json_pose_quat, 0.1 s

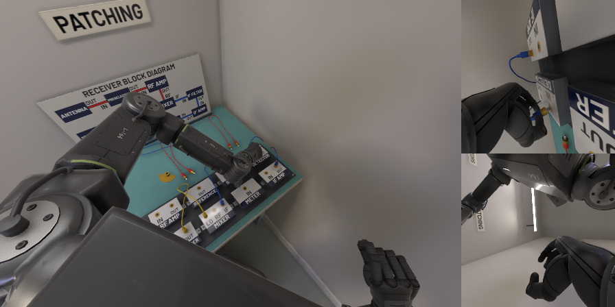R 277 -187 1086, 91 42 8, -24 35 91, 12, tips 14 22 90, 14 57 91, 5 36 63, -8 34 55, -18 33 50. L 544 121 901, 65 50 -57, -61 79 0, 1, tips 13 -29 90, 15 -48 91, 5 -37 53, -9 -36 47, -18 -35 43. Base. Head 22 53. Camera 121 28 1450, 55 23 -80, 38 -92 0
{"right": {"position": [0.277, -0.187, 1.086], "rotation": [0.519, 0.235, 0.636, 0.520], "gripper": 0.012, "thumb": [0.014, 0.022, 0.090], "index": [0.014, 0.057, 0.091], "middle": [0.005, 0.036, 0.063], "ring": [-0.008, 0.034, 0.055], "little": [-0.018, 0.033, 0.050]}, "left": {"position": [0.544, 0.121, 0.901], "rotation": [0.439, -0.285, 0.840, 0.147], "gripper": 0.001, "thumb": [0.013, -0.029, 0.090], "index": [0.015, -0.048, 0.091], "middle": [0.005, -0.037, 0.053], "ring": [-0.009, -0.036, 0.047], "little": [-0.018, -0.035, 0.043]}, "base": [0.000, 0.000, 0.000], "head": [0.390, 0.926]}

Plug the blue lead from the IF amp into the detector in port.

{"right": {"thumb": [0.014, 0.021, 0.091], "little": [-0.018, 0.033, 0.049]}, "left": {"position": [0.537, 0.118, 0.900], "rotation": [0.438, -0.284, 0.840, 0.147], "gripper": 0.000, "thumb": [0.016, -0.041, 0.084], "index": [0.019, -0.035, 0.082], "ring": [-0.009, -0.036, 0.046]}}
